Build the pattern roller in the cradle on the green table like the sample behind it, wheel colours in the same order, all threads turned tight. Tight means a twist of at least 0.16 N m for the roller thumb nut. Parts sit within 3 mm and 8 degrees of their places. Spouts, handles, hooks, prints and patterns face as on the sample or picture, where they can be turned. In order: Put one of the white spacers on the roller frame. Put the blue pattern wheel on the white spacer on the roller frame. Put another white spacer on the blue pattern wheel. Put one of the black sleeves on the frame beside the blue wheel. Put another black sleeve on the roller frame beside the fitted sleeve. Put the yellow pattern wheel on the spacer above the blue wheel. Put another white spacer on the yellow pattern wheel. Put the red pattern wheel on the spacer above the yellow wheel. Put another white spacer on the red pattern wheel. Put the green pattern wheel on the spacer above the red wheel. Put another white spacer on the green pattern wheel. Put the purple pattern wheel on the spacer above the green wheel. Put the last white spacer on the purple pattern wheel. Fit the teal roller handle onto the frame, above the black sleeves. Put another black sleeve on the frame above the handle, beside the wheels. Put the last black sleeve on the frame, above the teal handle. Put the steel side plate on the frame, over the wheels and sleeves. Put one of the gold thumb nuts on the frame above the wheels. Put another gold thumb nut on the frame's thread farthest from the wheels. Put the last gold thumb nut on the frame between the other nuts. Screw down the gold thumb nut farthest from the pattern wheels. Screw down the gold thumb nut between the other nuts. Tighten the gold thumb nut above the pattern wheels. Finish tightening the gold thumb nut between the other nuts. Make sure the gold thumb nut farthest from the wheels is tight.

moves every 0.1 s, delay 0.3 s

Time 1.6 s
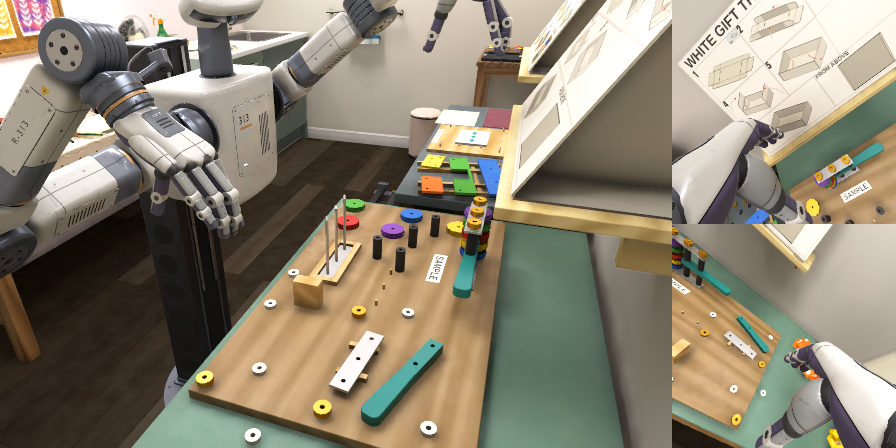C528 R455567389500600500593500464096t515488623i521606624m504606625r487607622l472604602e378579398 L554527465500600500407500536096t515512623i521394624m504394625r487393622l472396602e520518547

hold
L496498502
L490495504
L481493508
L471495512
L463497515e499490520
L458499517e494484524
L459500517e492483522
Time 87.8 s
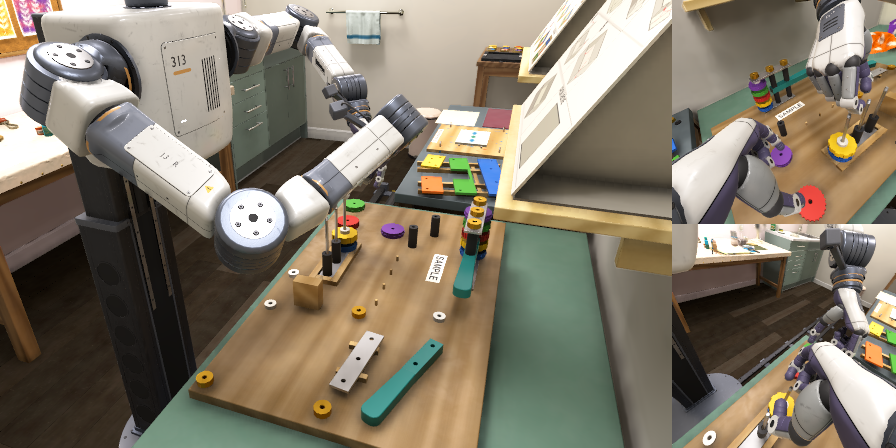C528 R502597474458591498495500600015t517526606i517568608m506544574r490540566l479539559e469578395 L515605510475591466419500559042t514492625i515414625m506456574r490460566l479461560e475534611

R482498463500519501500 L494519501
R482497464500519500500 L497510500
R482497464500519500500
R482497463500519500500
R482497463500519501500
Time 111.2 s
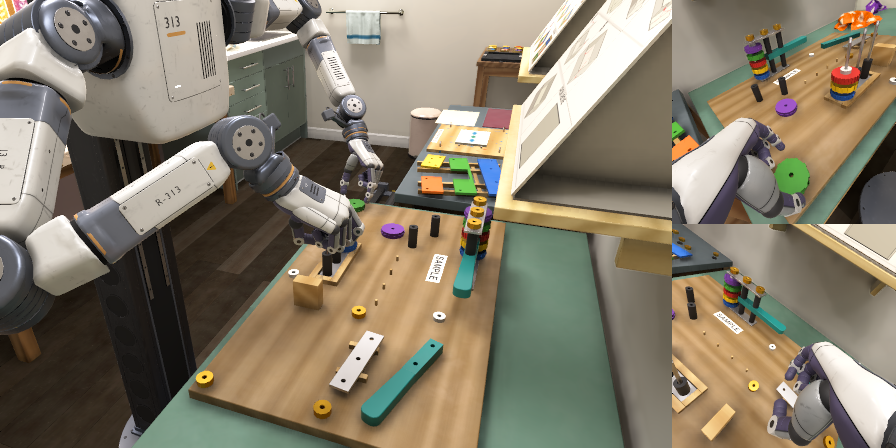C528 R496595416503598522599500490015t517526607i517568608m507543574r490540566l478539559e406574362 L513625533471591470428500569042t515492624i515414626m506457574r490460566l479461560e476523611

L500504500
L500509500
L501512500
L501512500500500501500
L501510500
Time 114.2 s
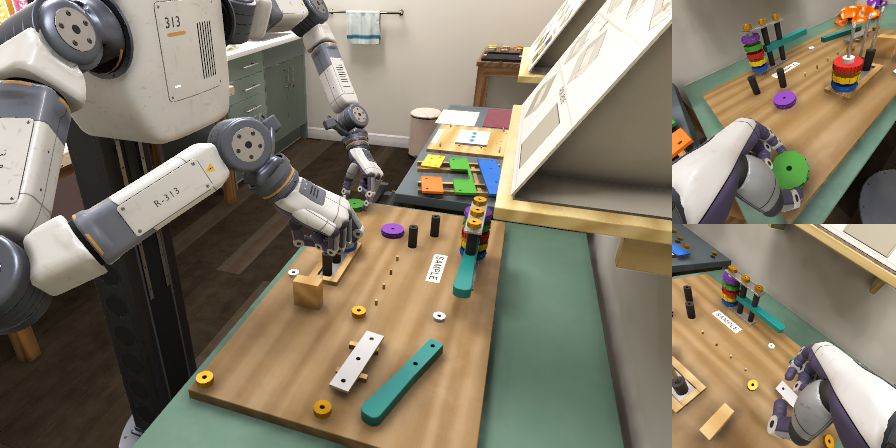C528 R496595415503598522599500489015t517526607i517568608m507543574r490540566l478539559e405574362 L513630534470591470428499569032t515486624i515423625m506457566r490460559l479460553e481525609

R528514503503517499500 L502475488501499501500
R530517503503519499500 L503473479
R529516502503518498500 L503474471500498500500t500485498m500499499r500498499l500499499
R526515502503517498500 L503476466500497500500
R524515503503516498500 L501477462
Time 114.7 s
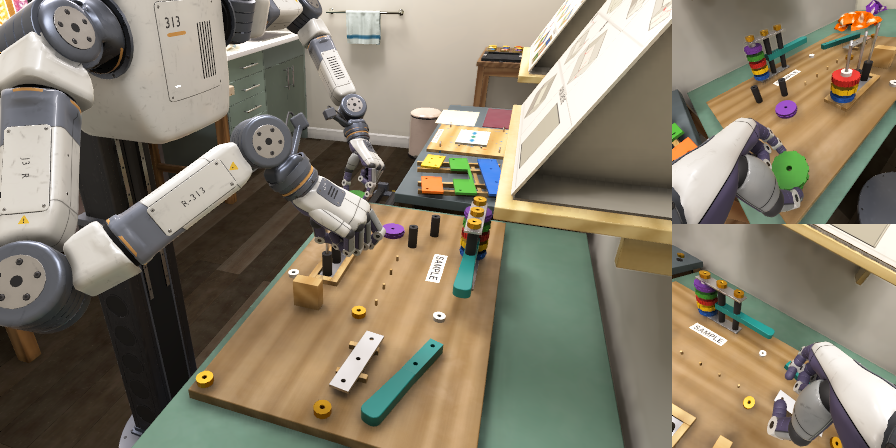C528 R506596416508597525595500469016t517525607i517569608m507543574r490540566l478539559e414581369 L513622532470591470428499569032t515486624i515423625m506456563r490459557l479459551e476523611

R526516503503517498500 L500475459500497500500
R528516503502518498500 L498473457499497500500
R530517503502519497500 L496471454499496500500
R531518504502519497500 L493470452500496500500
R532519504503520497500e522507530 L490470453500496500500
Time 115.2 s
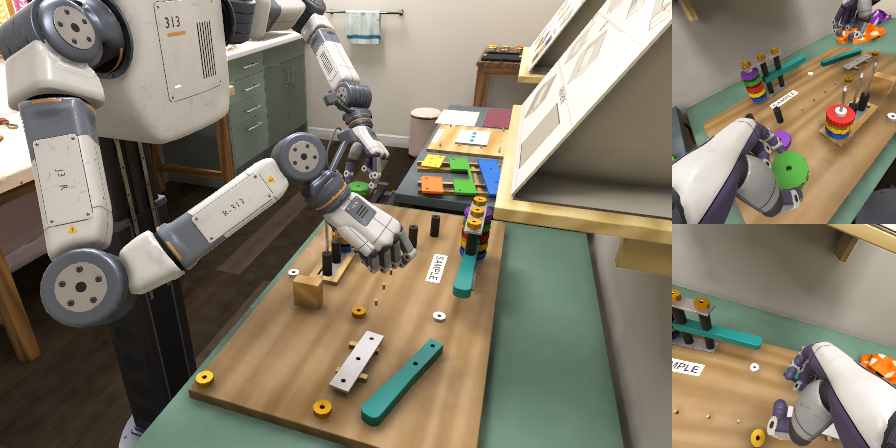C528 R520604418518595526582500442016t517525607i517569608m507543574r490540566l478539559e422589382 L514610514471591470426499567032t514486624i515423625m506455562r490457556l478458551e480523609

R532518504503520496500e524503528 L487473455500496500500
R529517503502519496500e525498519 L486481460499496500500
R526516503501517497500e524496515 L486490466
R520513502501513498500e518497514 L488500475500498501500
R513510502501509498500e511499513 L491505483
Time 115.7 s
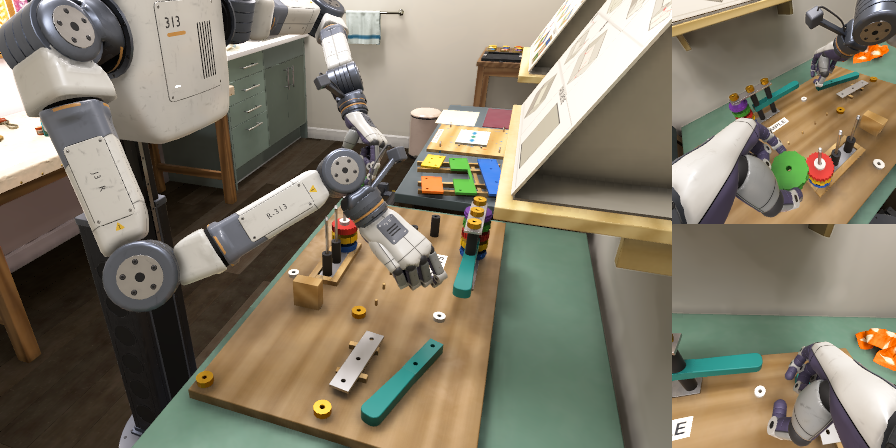C528 R535612419530593523560500420016t517525607i517569608m507543574r490540566l478539559e433593397 L511597493473591468422499563032t514486624i515423625m506455562r490457556l478458550e494527601

R506505501 L495505492500499500500
L498502497
hold
hold
R500501499
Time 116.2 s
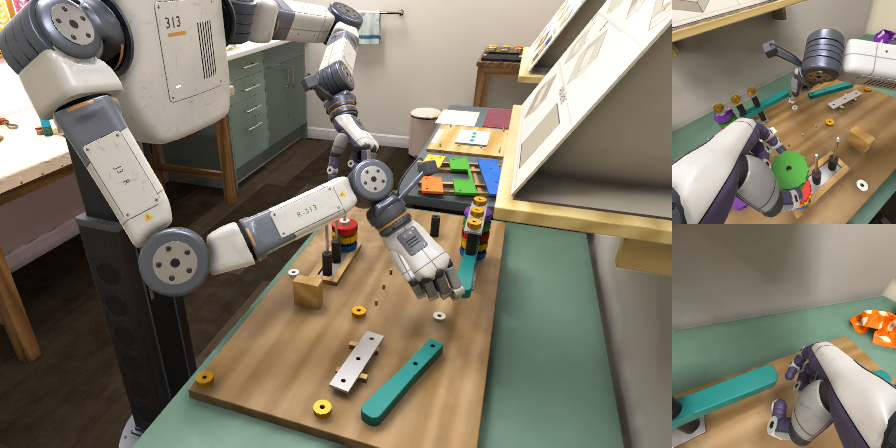C528 R546619420539591517540500408016t517525607i517569608m507543574r490540566l478539559e441592403 L505594479474591467419499559032t514486624i515423625m506455562r490457556l478458550e504532592

L500503501
L500505502
L500506501
L500506500t502485498
L500506500
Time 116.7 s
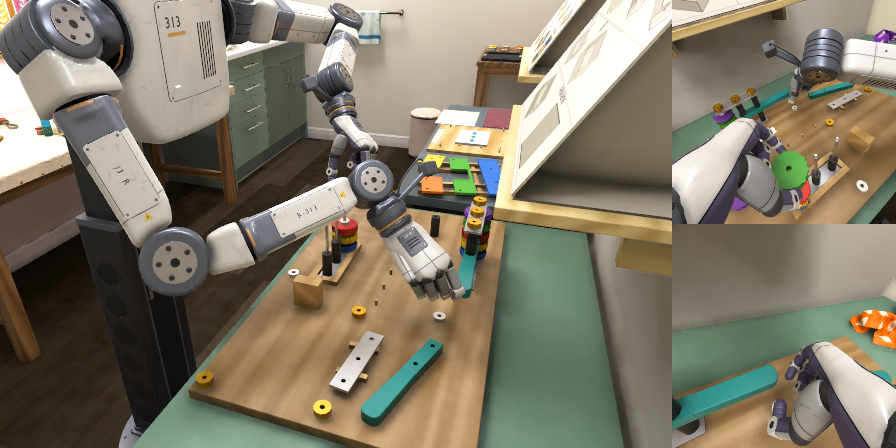C528 R546619420539591517540500408016t517525607i517569608m507543574r490540566l478539559e441592403 L505595479474591467419499559032t514486624i515423625m506455562r490457556l478458550e504533591

L500506500
L500504500
L500502500
hold
hold
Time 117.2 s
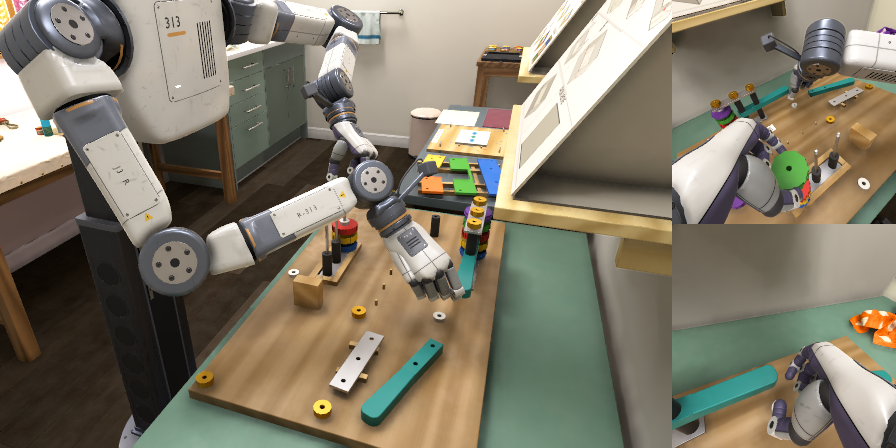C528 R546619420539591517540500408016t517525607i517569608m507543574r490540566l478539559e441592403 L505598480474591466419499559032t515486624i515423625m506455562r490457556l478458550e504534591

L500509500
L500519500
L500527501
L500527500
L500522500
L500514500
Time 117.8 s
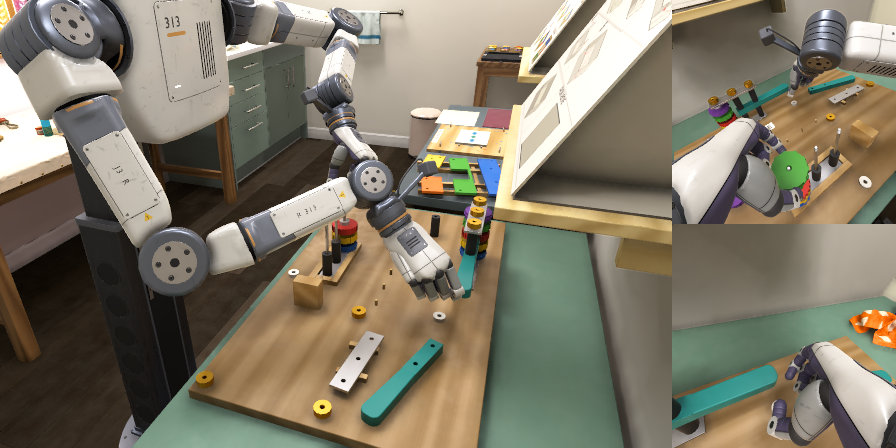C528 R546619420539591517540500408016t517525607i517569608m507543574r490540566l478539559e441592403 L505602480474591467419499559032t515486624i515423625m506455562r490457556l478458550e504536591

L500506500
hold
hold
hold
R500506500
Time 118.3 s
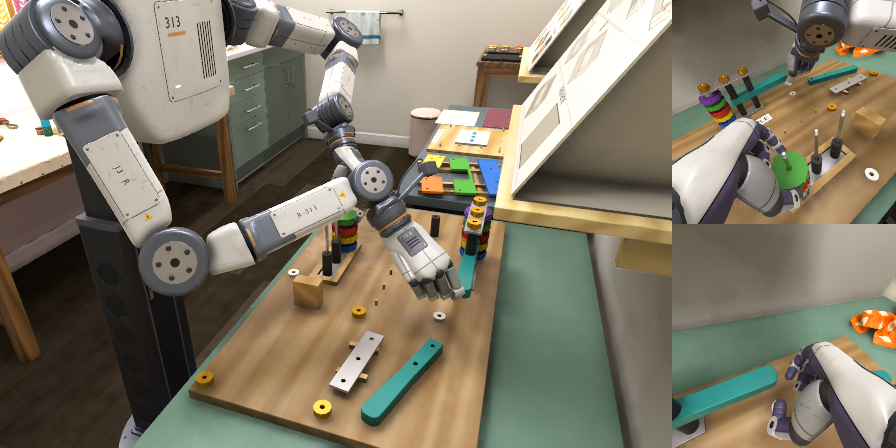C528 R546619420539591517540500408016t517525607i517569608m507543574r490540566l478539559e441592403 L505611480474591466419499559032t515486624i515423625m506455562r490457556l478458550e503541589

R500512500
R500519500
R500521500
R500523500
R499522500
R499520500
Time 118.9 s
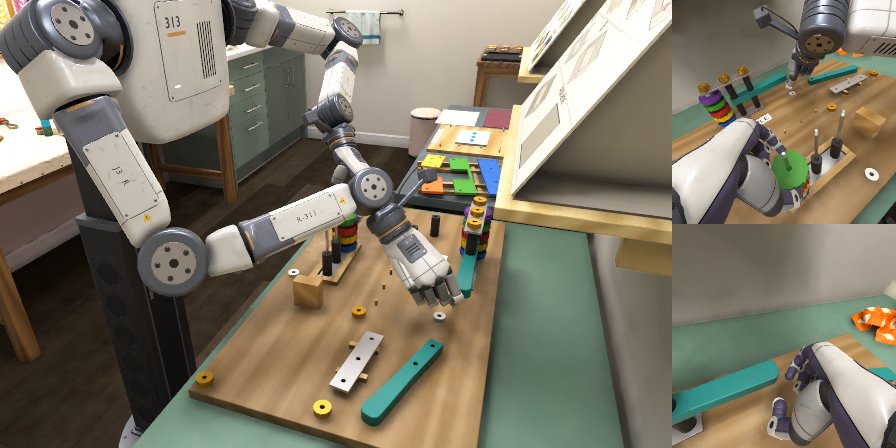C528 R546622420539591517540500408016t517525607i517569608m507543574r490540566l478539559e440593404 L505611480474591466419499559032t515486624i515423625m506455562r490457556l478458550e503541589

R500516500
R500512500
R500508500
hold
hold
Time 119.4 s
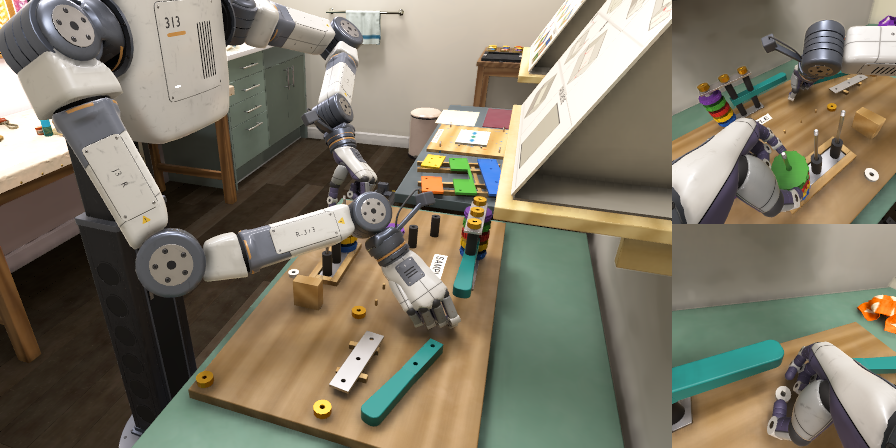C528 R545633420539591517540500408016t517525607i517569608m507543574r490540566l478539559e438594406 L505611480474591466419499559032t515486624i515423625m506455562r490457556l478458550e503541589

Rt500505500i500495500 Lt501489499i502512498
Lt500496500i500504500
Lt500501500i500499500
Ri501495500 Lt500503500i499497500
Rt500502500i501495500 Lt500505500i500495500
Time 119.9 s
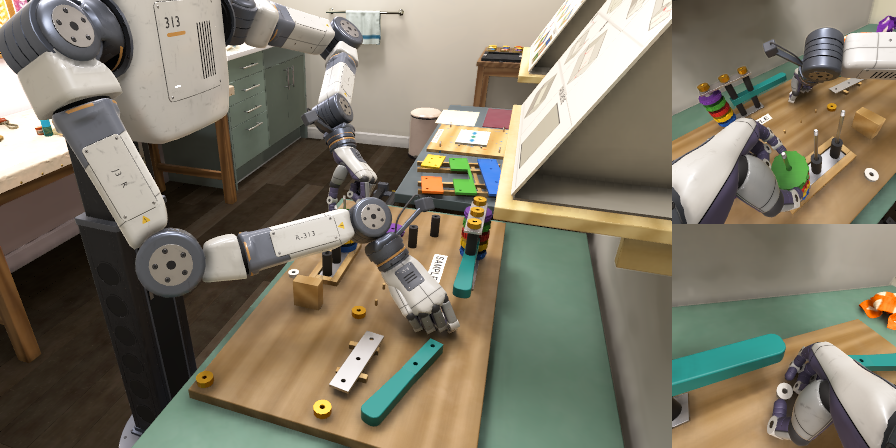C528 R545635420539591517540500408014t518526606i517567608m507543574r490540566l478539559e438594406 L505611480474591466419499559033t515486624i515423625m506455562r490457556l478458550e503541589

Rt500502500i501495500 Lt500506500i500493500m500501505r500502504l500501503
Rt500499499i500499499 Lt500503500i500495500m500502507r500501503
Rt500502498i500498498m500500499r500500499l500500499 Li500498500m500501508r500502507l501502506
Rt500505497i501496497m500500497r500500497l501500497 Lt500499500m500500507l500501503
Rt499504499i500497499 Lm500500505r500500504
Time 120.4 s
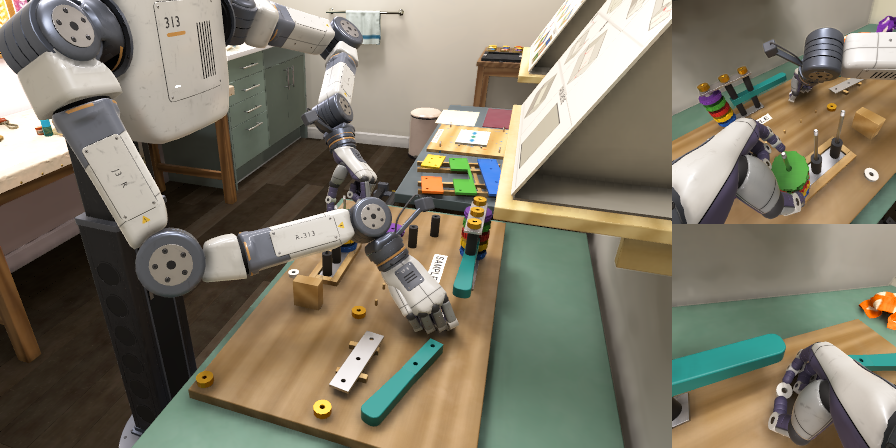C528 R545635420539591517540500408008t518529607i518561608m507543574r490540566l478539559e438594406 L505611480474591466419499559042t514492624i515416626m506456565r490458558l478459552e503541589

Rt499501500i500499500m500500497r500500497 Lr500500502l500500502
Rt499500500m500500497r500500497l500500498 Lr500500502l500500503
Ri500498499m500500497 Lm500500501l501500502
Rm500500497r500501498l500501498 Lr500500502l501500502
Rt500502499i501496499m500501498
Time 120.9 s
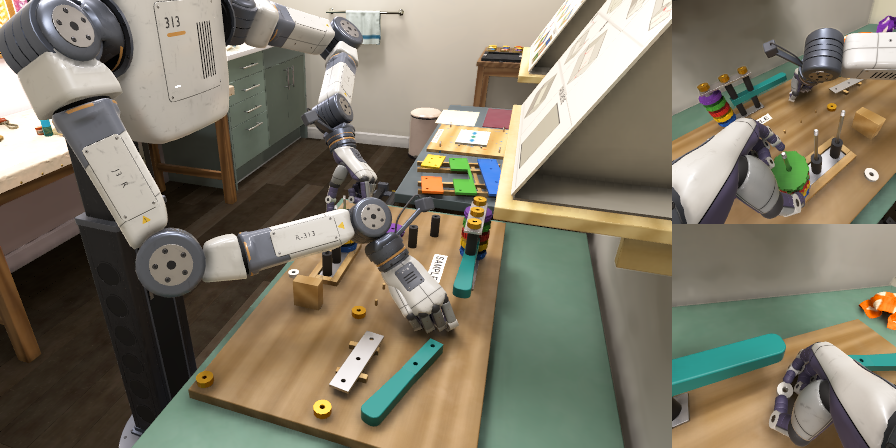C528 R545636420539591517540500408007t518530606i518562608m507543570r490540562l479539556e438594406 L505611480474591466419499559041t515492624i515415626m506457574r490459564l478461557e503541589

hold
R500499500 L500496500t500501500i500499500
R500496500e502498497 L501487501e502490502
R501489500e503497495 L506479503
R501482500 L511476507
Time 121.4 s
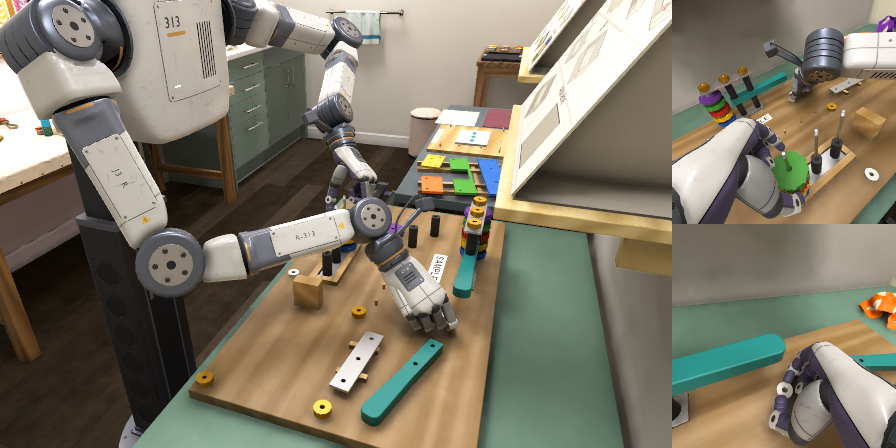C528 R545636420539591517540500408007t518530606i518562608m507544567r490541560l479540554e438594406 L505611480474591466419499559041t515492624i515415626m506457574r490459566l479461559e503541589

R500473500 L517481512
R499463501 L521490515
R498459503499498500500 L525502518
R495465508500495501500 L528516518
R492474513500491501500r499501499e500497491 L530527519
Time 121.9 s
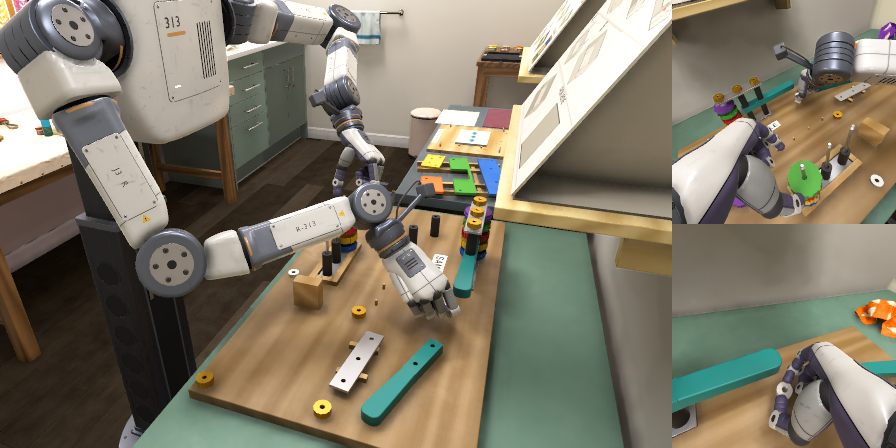C528 R545627420539590517540500408007t518530606i518562608m507544567r490541560l479540554e439593404 L510602483474591467419499559042t514492624i515414626m506457574r490459566l479461559e502534593

R488482519500487500500e495499489 L531535521
R484488524500484500500e490501489 L531536521
R481491528500482500500e488502491 L528534519
R480491530500481500500e489501491 L523529516
R480491531500480500500e490500490 L516522511
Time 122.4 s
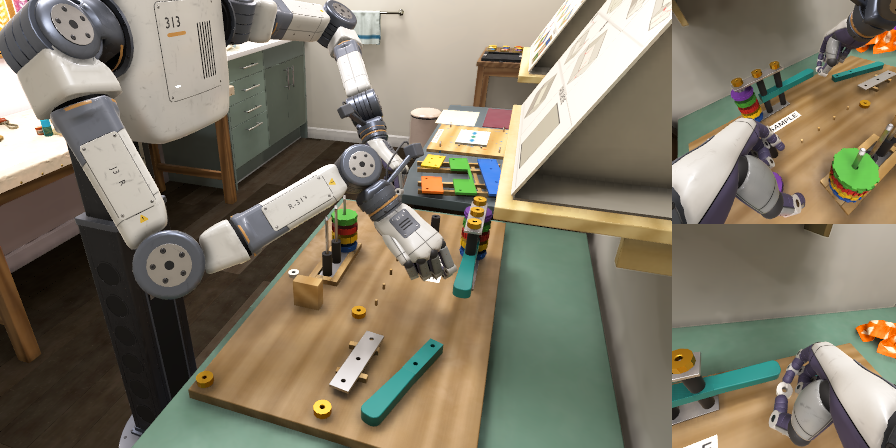C528 R541612427536591522553500415007t518530606i518562608m507544567r490542559l479540554e440592401 L525613493474591467420499559042t514492624i515414626m506457574r490459566l479461559e500531596

R480491531501480500500 L508513506
R479490531501480500500 L503506502
R480490531500480500500
R480490531500480500500 L500500500
R480490531500480500500
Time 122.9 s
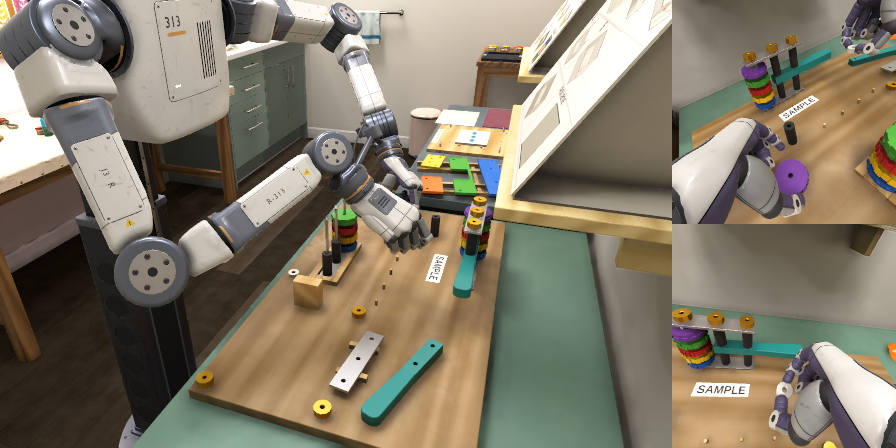C528 R532608441528591531576500435007t518530606i518562608m507544567r490542559l479540554e434592396 L533624499474591466420499559042t514492624i515414626m506457574r490459566l479461559e503533593

R480491531500480500500e502496492
R480491531501480500500
R480491531501480501500
R480490531500480501500
R480490531500480500500
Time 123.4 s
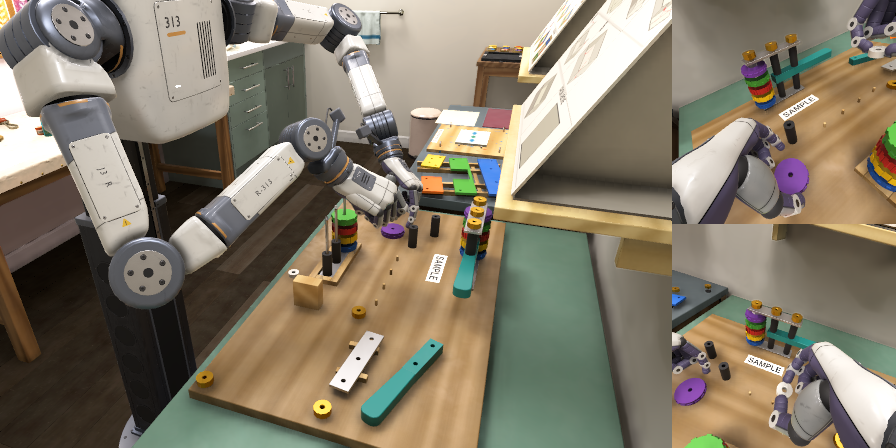C528 R520603458514591539595499468007t518530606i518562608m507544567r490542559l479540554e434592393 L533625499474591466419499559042t514492624i515414626m506457574r490459566l479461559e503533592

R481491530500481500500
R482494528501482500500
R486498523501485500500
R489504516500489500500
R494506509500494500500
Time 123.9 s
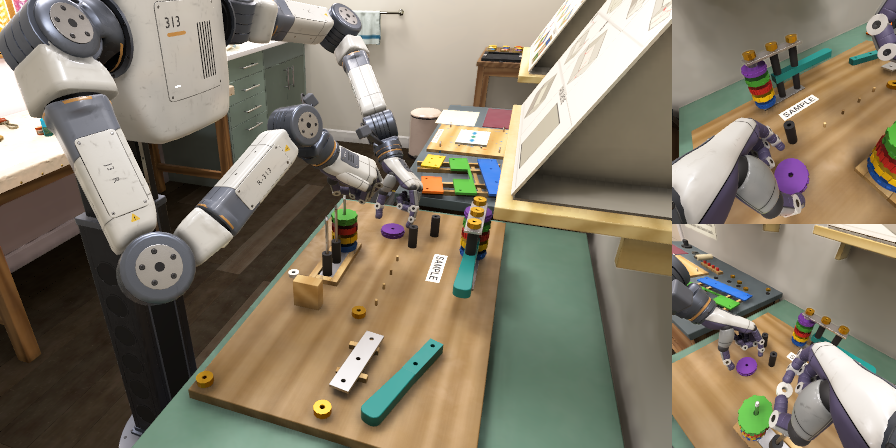C528 R509598474500591542600500501007t518530606i518562608m507544567r490542559l479540554e437590393 L533625499474591467419499559042t514492624i515414626m506457574r490459566l479461559e503533592

R497504504
hold
hold
hold
R501503499500500501500
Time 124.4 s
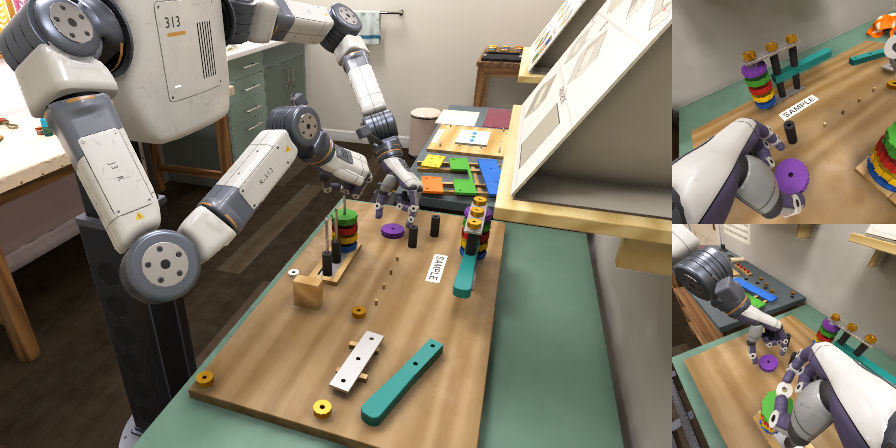C528 R505600480494591542599500515007t518530606i518562608m507544567r490542559l479540554e438589394 L533625499474591467419499559042t514492624i515414626m506457574r490459566l479461559e503533592

R501505499
R500506499
R500506499
R500506500
R500506500
R500504500
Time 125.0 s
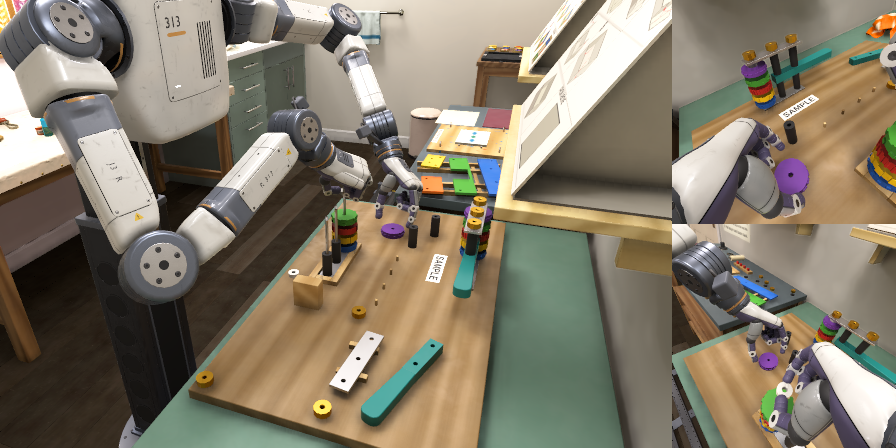C528 R505601480493591542599501515007t518530606i518562608m507544567r490542559l479540554e438590393 L533625499474591466419499559042t514492624i515414626m506457574r490459566l479461559e503533593

R500502500
hold
hold
hold
R500507500 L501504500
R500514500 L501509501
